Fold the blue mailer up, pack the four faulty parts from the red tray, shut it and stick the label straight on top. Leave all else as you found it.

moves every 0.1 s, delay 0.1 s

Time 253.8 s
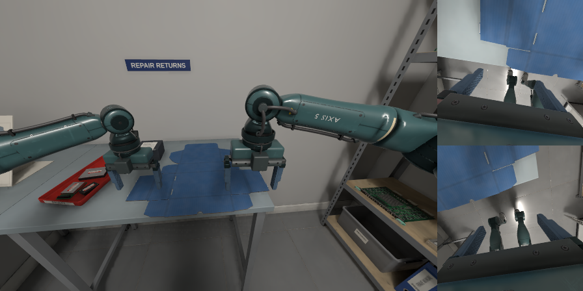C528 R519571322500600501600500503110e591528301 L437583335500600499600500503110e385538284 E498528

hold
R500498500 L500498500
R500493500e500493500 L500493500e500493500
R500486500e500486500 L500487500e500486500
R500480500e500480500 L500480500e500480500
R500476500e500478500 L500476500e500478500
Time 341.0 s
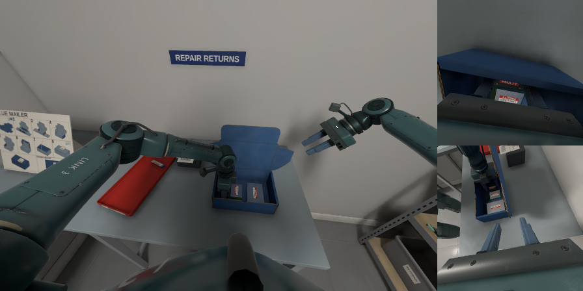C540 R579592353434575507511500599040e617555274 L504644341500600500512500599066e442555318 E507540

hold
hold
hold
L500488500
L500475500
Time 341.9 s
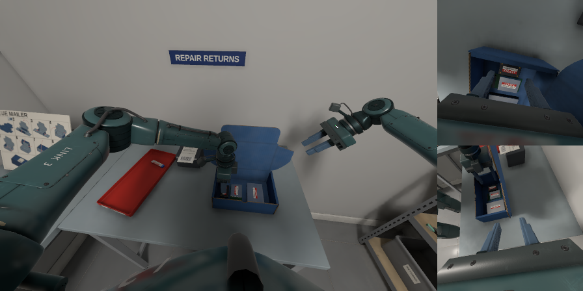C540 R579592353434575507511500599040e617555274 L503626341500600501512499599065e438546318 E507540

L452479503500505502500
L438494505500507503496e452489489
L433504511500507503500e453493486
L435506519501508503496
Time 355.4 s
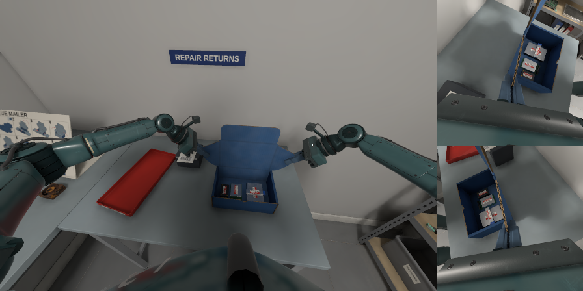C540 R564608350439575525538500593002e621562265 L487608360564576512517501402002e398559302 E507540

R493500488500530500500 L506500486500471499500e493506492
R491501489500529500500e506499486 L508500487500471499500e501524493
R488501490500529500500e500512491 L509500489500470499500e509536495
R486502491500531501500e493528496 L510501490500468498500e518536500
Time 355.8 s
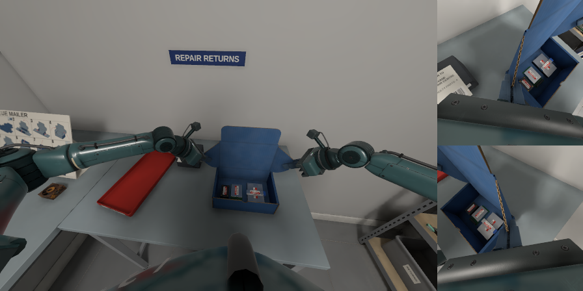C540 R561608345459575552577498563002e627560254 L489608354551575542562502421002e395565298 E507540

R484504491501535501500e486537504 L513501490501464498500
R483505493502536502500e479539513 L514502491502463497500
R483506494504534502500 L515503493504465496500
R485508495506531502500 L514504493506469495500
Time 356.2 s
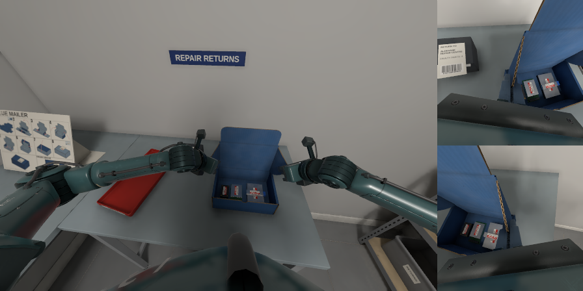C540 R556608342490571569598498517002e619575258 L494608350525572565593503462002e409578301 E507540

R486509494509528503500 L513506492509472494500
R488511493512522503500 L510507492511478494500
R491513492515514502500 L506509491514486494500e520519493
R494516492517507500500e491519487 L503511491517493495500e507515491
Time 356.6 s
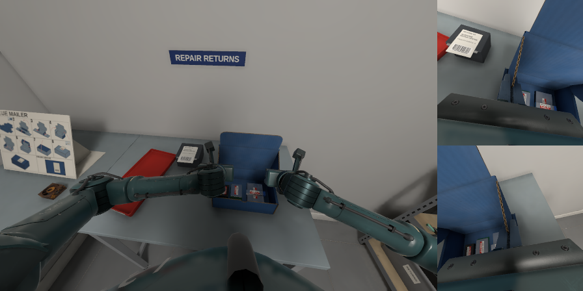C540 R551610339515558580598502480002e609588260 L498611347501559581600499499002e423588300 E507540

R497517491518502499500e497514482 L501513491519497496500e501513489
R499518491518499498500e500512479 L501514491519500497500e498512488
R500519491518497496500e501509480 L500514492519504499500e495510489
R501518493515495495500 L499513493517506501500e492506492
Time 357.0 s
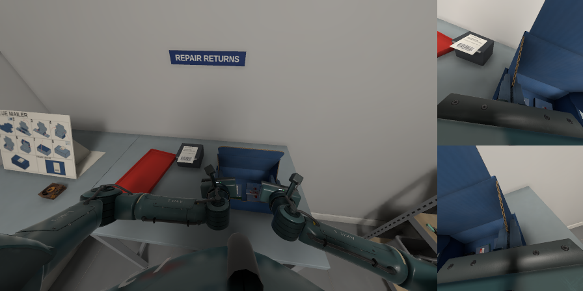C540 R550615336519532593597507478002e608593253 L498616343501533594600494501002e422593296 E507540

R502515494510493494500 L498510495513507503500
R502511496505494495500 L498507498507507503500
R501508498501496497500 L500503499503504502500
L501501500
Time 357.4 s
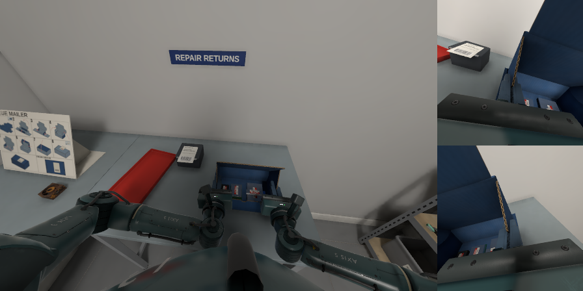C540 R551618334514516598599503486002e610593249 L497619341507518598600497493002e420593294 E507540

hold
hold
R499506499498500500524
hold
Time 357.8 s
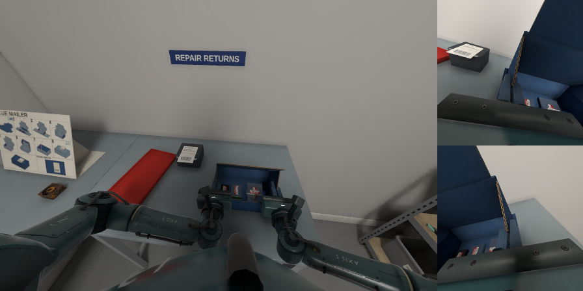C540 R551618334513516598599502487002e611593249 L496619341508517598600498493002e420593294 E507540

R501503501
R501501501
hold
hold
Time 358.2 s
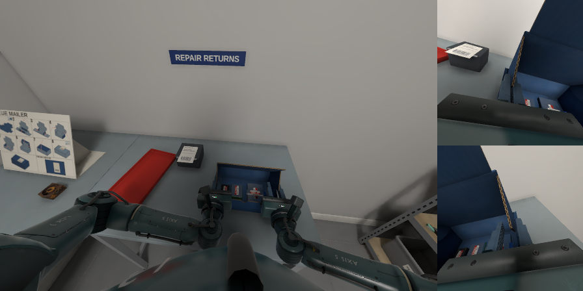C540 R551619334513517598599502487026e610593249 L497619341508517598600498492002e420593294 E507540

R500499495
R499497485
R501496474497499499514
R508493467493498498500
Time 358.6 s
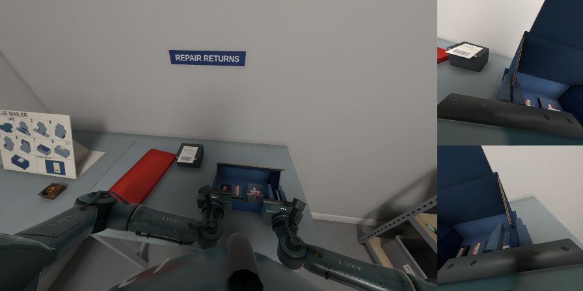C540 R550618330512518598599502487026e611593248 L497619341508517598600498492002e420593294 E507540

R521494474486497496500
R536495493478496493500e534454493
R546496510472494491526
R540491514472491490500
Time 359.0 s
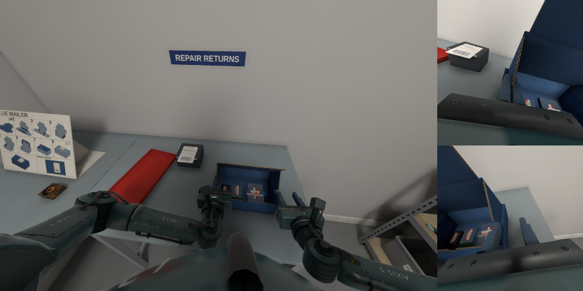C540 R561616322510540591599492493045e621582242 L497619342508517598600498492002e419593294 E507540

R529485511473488491500
R518480508474486491500
R504471507475482490500
R490464505476477490500
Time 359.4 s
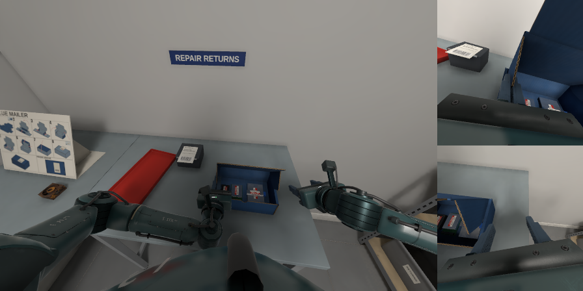C540 R572608327502573568595477521066e630559244 L497619341508517598600498492002e419593294 E507540

R479458503475473489500
R475454501474470488500
R472450500473468488500
R471449501473467489500
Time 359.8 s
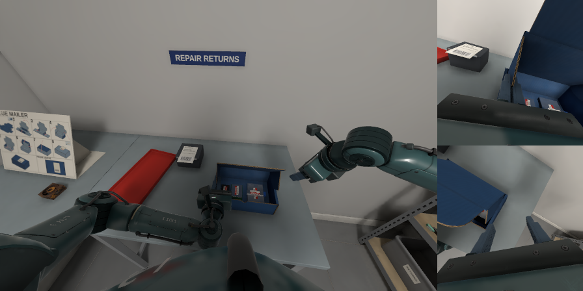C540 R563589328495593537573478565066e625552263 L497619341508517598600498492002e420593294 E507540

R465457504474467490500e461475563
R455471507476469492500e452470561
R449488511481475495500e449469551 Le499501501
R448504514487483498500e451479540
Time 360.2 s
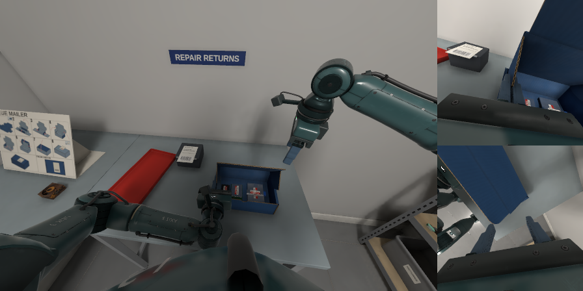C540 R546575331498600502536499593066e606540287 L497618341508517598600498492002e420593294 E507540

R449515516491487500500e452494533
R449520516492489502500e451505529
R449521516493490502500
R450521516493490502500
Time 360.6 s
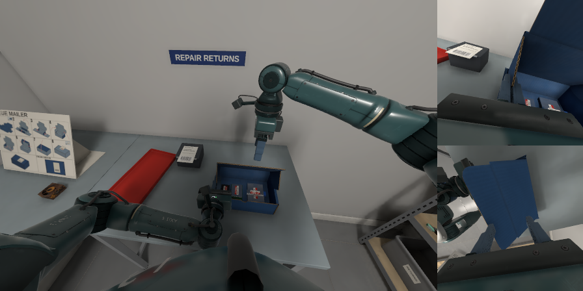C540 R527582336498599489521511597066e591540297 L497619341508517598600498492002e420593294 E507540

R461519510495492502500
R477515501497496502500
R492513493
R498512488
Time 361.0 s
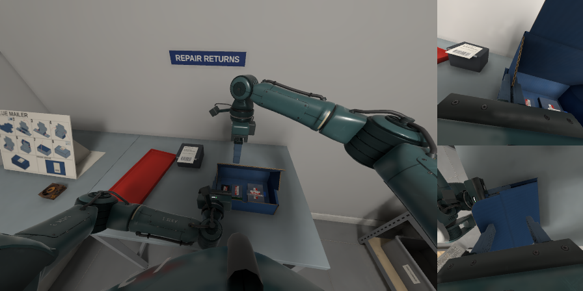C540 R514589339498598482512518598066e574543303 L497619341508517598600498492002e420593294 E507540

R499514488
R499518488
R499521490
R500523493
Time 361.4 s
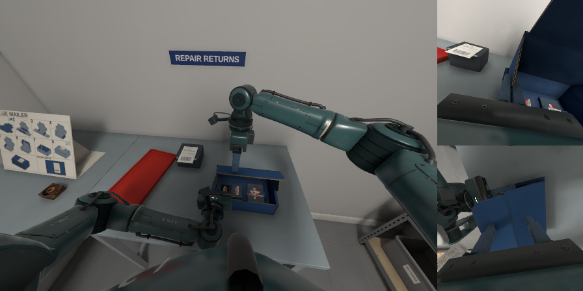C540 R513594334497598483512517598066e577547302 L497620341508516598600498492002e420593294 E507540

R500524497
R501523501500500499494e500507499
R501520503505500499500
R501516505512500498494
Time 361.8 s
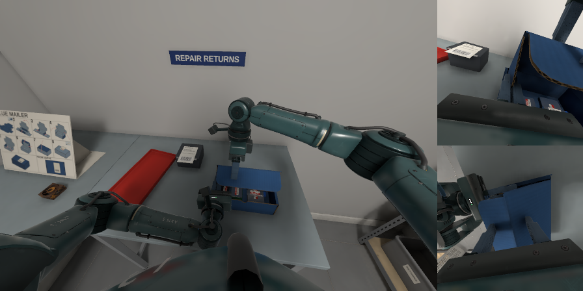C540 R513602333498598482512518598061e577551302 L497620341508517598600498492002e420593294 E507540

R502513505517500498494
R502512506519500497494
R501510505519500497494
R501508505517500498494
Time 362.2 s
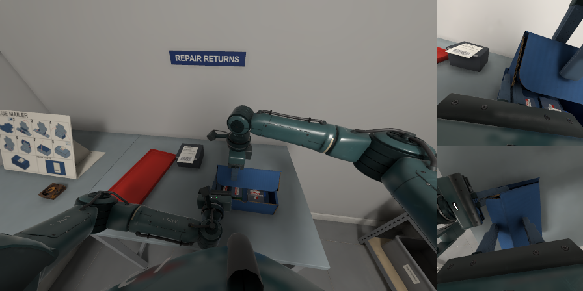C540 R513605336502599510512490599050e581550301 L497620341508517598600498492002e420593294 E507540

R501506504511500499494
R501505502505500500494
R501504501501500500494
hold
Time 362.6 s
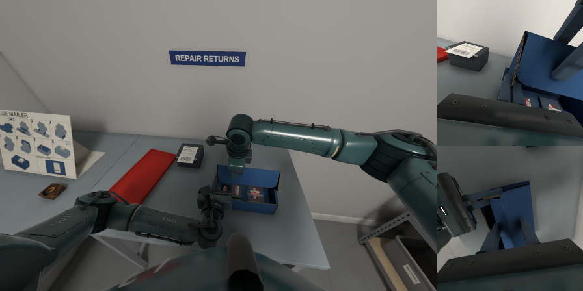C540 R513606337502598521512479597040e583550300 L497620341508518598600498492002e420593294 E507540

L500499500500500500517
L499499501
L497500501
L495501494
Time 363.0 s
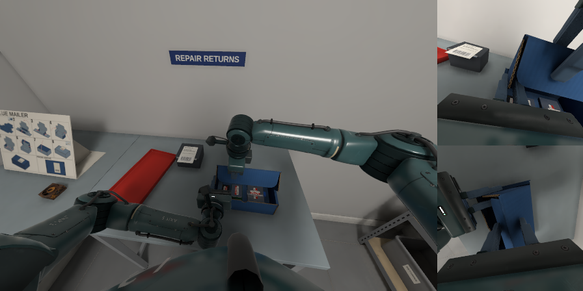C540 R513606337502598521512479597040e583550300 L496619342508518598600498492016e419593294 E507540

L495499484
L494497471500500500500
L493496462e496508491
R501505499501500500500 L493496462e498508492
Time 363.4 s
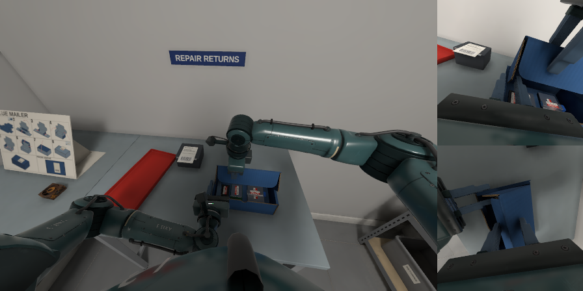C540 R513606337502598521512479597040e583550300 L494618331509517598600498492019e417595291 E507540

R501507497504501499500 L495497468500500500516e498510489
R501511495508501498500 L491497481501501505500e492504490
R501515493512500498500 L484498495501503514500
R501518492515500498500 L473499508501507526500
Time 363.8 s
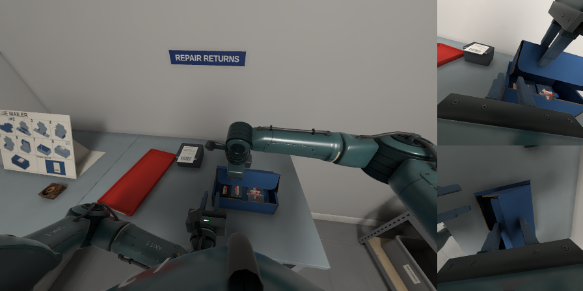C540 R513609335504595532511468594040e584551300 L490617322509518598599507489035e413596288 E507540

R501520492517500497500 L463500516502510538500e462465510
R501520493517501497500 L458502523502512545500e459456510
R500519493516501497500 L459505530502512546500e462454507
R500517495514500498500 L463508539502512545500e470457505
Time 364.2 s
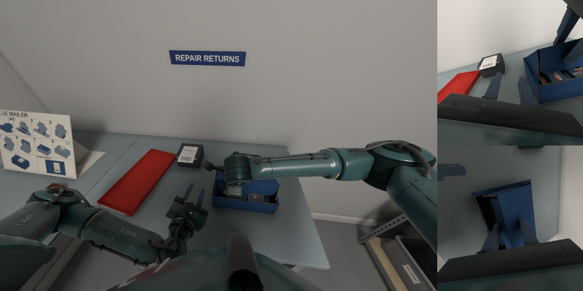C540 R513616332507584554510446583040e583556299 L474617331513523597576561476035e397580291 E507540

R501515496511500498508 L468511547502512544500e479461506
R501510496499500500500 L472514552502511542500e489468508
R500506494483500502510e504495500 L475515554502511540500e497473510
R499504493471500504500 L478513548502509535500e500479510
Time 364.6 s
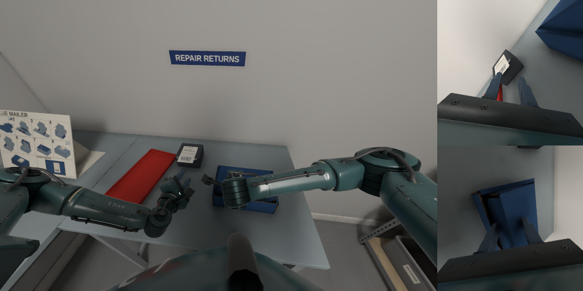C540 R513620330507582557510442581053e582559299 L462621349513528595530590470035e392568293 E507540

R499503492466500505500 L484509536501507526500e503485509
R498504492468500505500 L491506520500504515500
R498506493473500504500 L497502508500502507500
R499509495481500503500 L499501501
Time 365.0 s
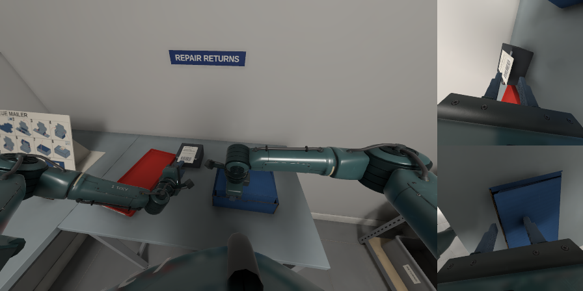C540 R512622326502599512512488598056e583557299 L456624362512531594496595469035e392561297 E507540

R499511496488500502503
R500513498493500501500
R500512500
R500509500
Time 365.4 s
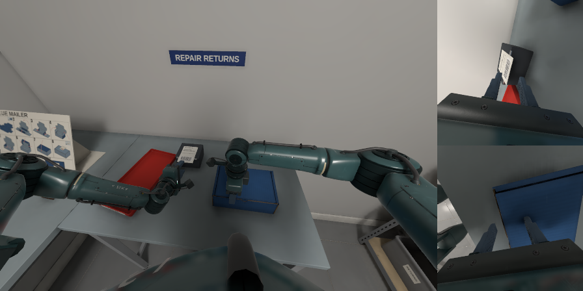C540 R512626325500600500512500599059e581560299 L456625362512531594496595469035e392561297 E507540

R500505500500500500494
R500499500
R500490499
R508479503500500500494
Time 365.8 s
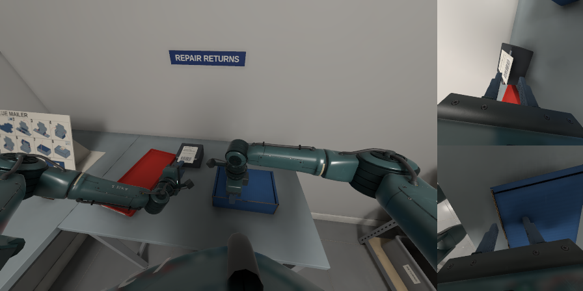C540 R512626325500600500512500599053e581560298 L456625362512531594496595469035e392561297 E507540

R521470510
R536473517500500500494
R548482522
R554488525500500500494e531488486
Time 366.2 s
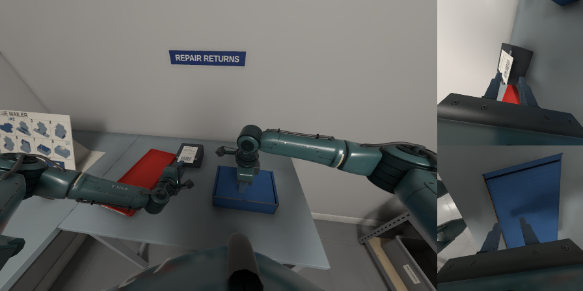C540 R522615330500600500512500599041e588555297 L456625362512531594496595469035e392561297 E507540

R554490526e529488485
R547490522e522489488
R537493517500500500500
R522496510
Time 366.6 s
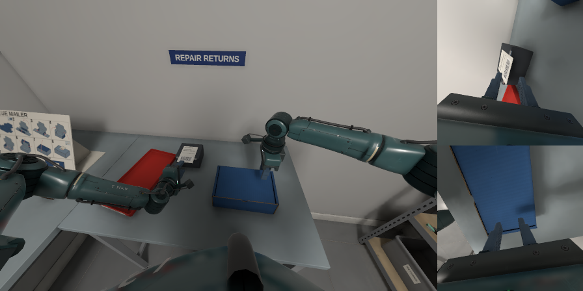C540 R544611340500600500512500599035e601550291 L456624362512531594496595469035e392561297 E507540

hold
R501500501
hold
R500500500 L500500500500500500496
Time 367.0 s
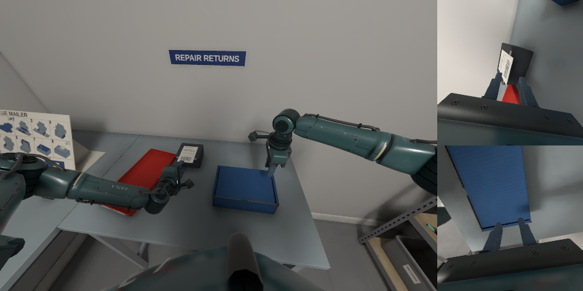C540 R547610342500600500512500599035e602550290 L456624362512531594496595469035e392561297 E507540

L501501504
L502503511
L503504519
L504506527
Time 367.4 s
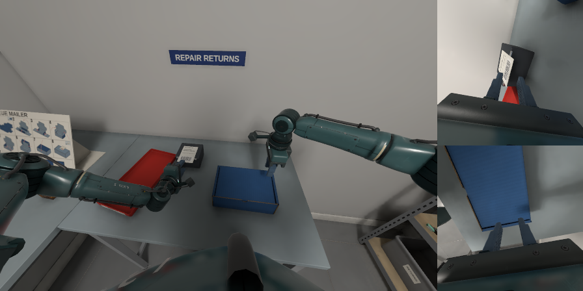C540 R547610341500600500512500599035e602550290 L457625365512531594496595469031e393561298 E507540

L504505527
L503504522500500500496e512500509
L502503513
L501501506500500499496
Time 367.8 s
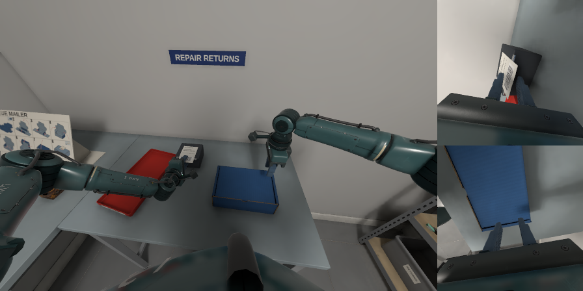C540 R547610341500600500512500599035e602550290 L458627375512531594496595470027e399562302 E507540

hold
L499499500500500500496
L500500499
L500500500500500500496
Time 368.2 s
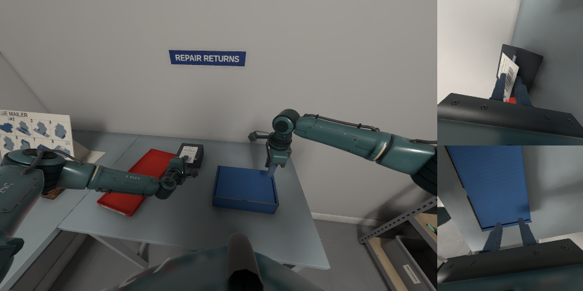C540 R547611341500600500512500599035e602550290 L458627376512531594496595469019e399562302 E507540

hold
L500500500500500500496
hold
L500500500500500500497
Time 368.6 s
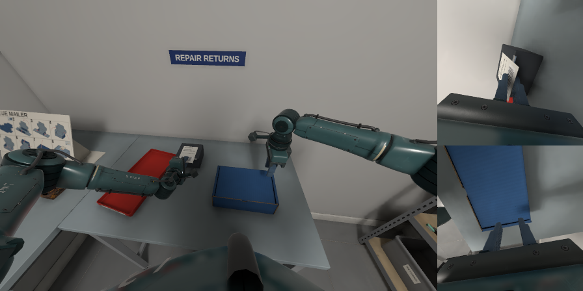C540 R547611341500600500512500599035e602550290 L458627376512531594496595469011e399562302 E507540

L500500500
L500501500500500500497
hold
hold
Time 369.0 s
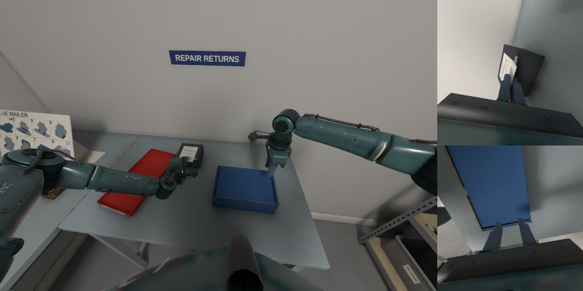C540 R547610342500600500512500599035e601550291 L458626376512529595496596471001e398562302 E507540

L500503499
L500498498
L499489495
L499478491500500500500
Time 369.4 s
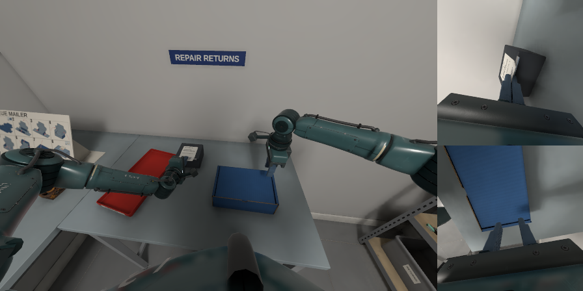C540 R547611341500600500512500599035e601550290 L458624375512530595496595470000e397561301 E507540

L500470484504500499500
L501467479507500499500e488492492
L510473472507500499500e496497497
L524481465506500499500e507506504
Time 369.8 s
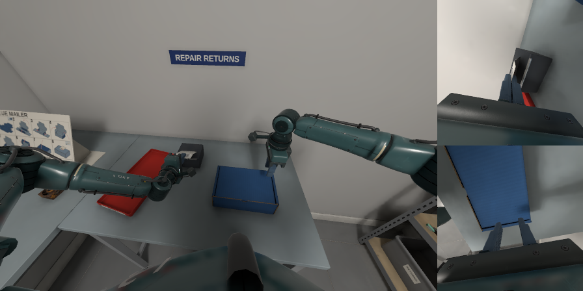C540 R547611341500600500512500599035e602550290 L459612366512523597497597477000e393557298 E507540

L537491461505500499500e518515511
L543496460e529521515
L546499462502500500500e536524516
L547500464502500500500e541526515
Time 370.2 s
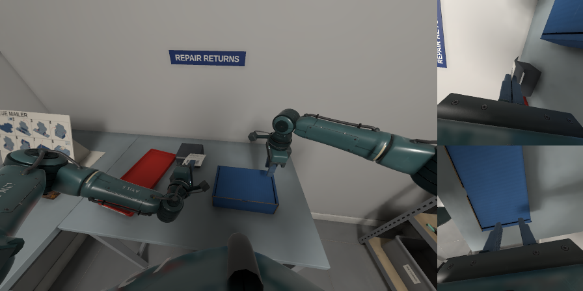C540 R547610341500600500512500599035e602550290 L474609352512519597498598481000e399563302 E507540

L549501469502501499500e546527513
L550502474502501499500e550526510
L551503481e552523507
L552504485501500500500e553521503
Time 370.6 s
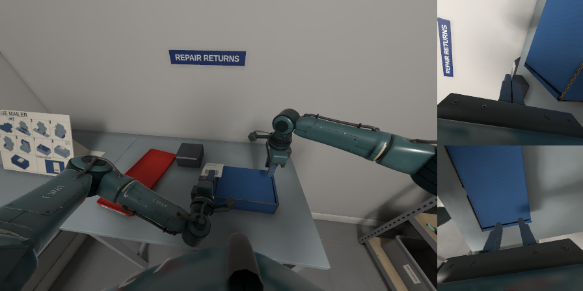C540 R547610341500600500512500599035e602550290 L494610340513516598498599484000e418573307 E507540

L552505489501500500500e552518500
L552505490502500500500e552515497
L546504491
L535502493
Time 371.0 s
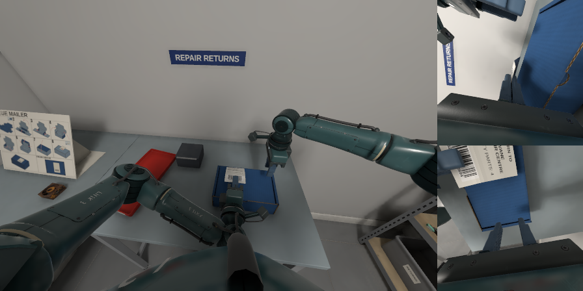C540 R547611341500600500512500599035e602550290 L516612335513514598498599486000e440581308 E507540

L520501496
L508501498
L501501499500501500500
hold
